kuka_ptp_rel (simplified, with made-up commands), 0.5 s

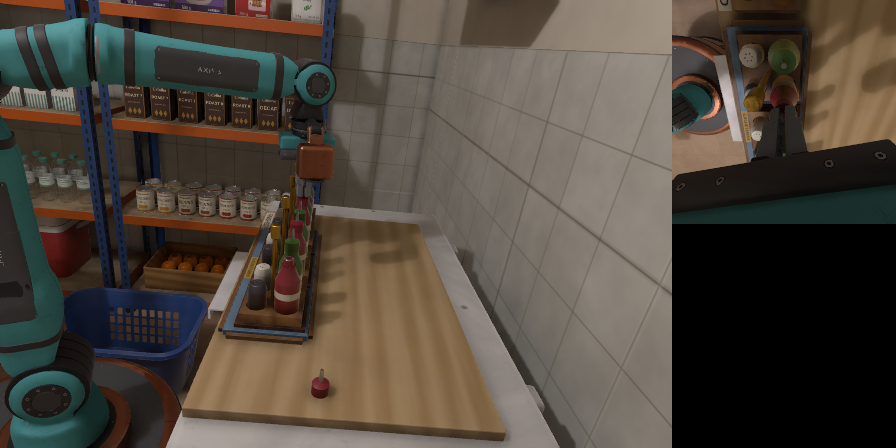R joints -25 -8 102 0 86 100, 528 215 169, 0 0 -100, 97 26 0, 5. Camera 603 -657 472, 0 92 -39, 99 4 9

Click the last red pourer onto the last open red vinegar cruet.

PTP_REL {A1 0.53, A2 -0.01, A3 -0.95, A4 -0.01, A5 1.06, A6 -1.27}
GRIP(20.3)
